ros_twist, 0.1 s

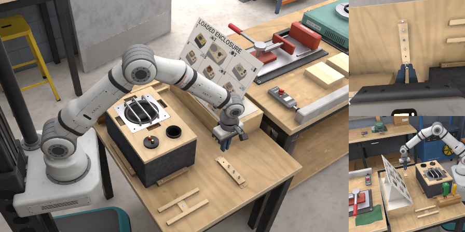R 659 -42 105, 0 0 -100, -94 -35 0, 8. Base. Camera 249 -859 1143, 17 69 -70, 98 -22 2

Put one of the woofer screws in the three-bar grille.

twist: {linear: {x: -0.115, y: 0.085, z: 0.196}, angular: {x: 0.00, y: 0.00, z: 0.00}}
gripper: {position: 0.000}
cmd_vel: {linear: {x: 0.000, y: 0.000}, angular: {z: 0.00}}
